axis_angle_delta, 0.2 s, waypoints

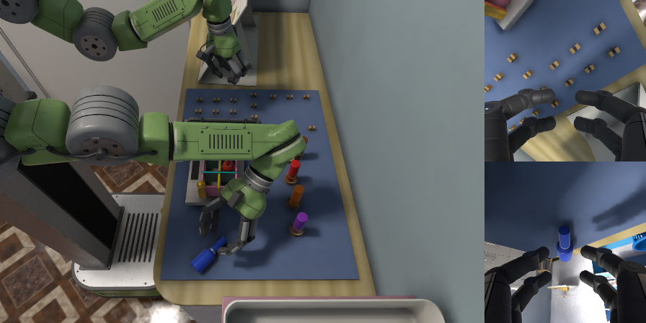R 445 -247 947, -49 -50 -71, 71 -70 0, 39, tips 18 -27 146, 18 27 146, -18 27 146, -18 -27 146. L 463 215 999, 14 0 -99, -76 64 -11, 21, tips 18 18 130, 18 -19 131, -18 -19 131, -18 19 131. Base. Camera 480 -461 1570, 2 55 -83, 100 -1 2

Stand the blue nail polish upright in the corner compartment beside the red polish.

right position: 0.0 0.0 -1.5; rotation: -0.06 0.22 -0.97 0.5; gripper: 3.0; thumb: 0.0 0.5 0.0; index: 0.0 -0.4 0.0; middle: 0.0 -0.5 0.0; ring: 0.0 0.5 0.0
left position: 0.0 0.0 0.0; gripper: 2.1; thumb: 0.0 0.0 0.0; index: 0.0 0.0 0.0; middle: 0.0 0.0 0.0; ring: 0.0 0.0 0.0
base: 0.0 0.0 0.0
